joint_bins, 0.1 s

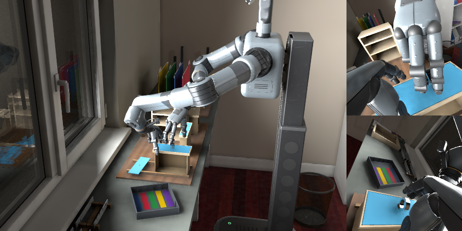R joints 60 20 -87 106 26 -53 53, 398 212 169, 4 7 -100, 49 87 8, 96, tips 17 -10 123, 29 103 124, 6 104 124, -13 40 67. L joints 53 67 -72 88 126 -69 -66, 470 237 130, -34 0 -94, 0 100 0, 90, tips 16 6 124, 28 -100 125, 6 -100 125, -13 -40 67. Torso joints 719. Base. Camera 99 1905 967, 17 -91 -37, -98 -18 1

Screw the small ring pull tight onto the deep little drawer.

128 128 128 128 128 128 128 255 128 128 128 128 128 128 128 128 128 128 128 128 128 128 128 128 128 128 128 220 129 125 128 128 130 128 128 130 128 128 128 128 128 128 128 128
